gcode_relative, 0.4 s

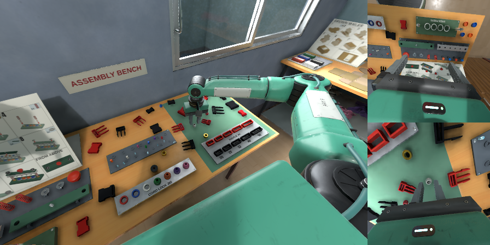R 550 -291 39, 0 0 -100, 20 98 0, 28. L 386 401 286, -1 0 -100, 0 100 0, 110. Base. Camera 126 -33 569, 61 -28 -74, -42 -91 0

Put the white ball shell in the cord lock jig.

T1 G91 G1 X-1.1 Y-0.3 Z-15.7
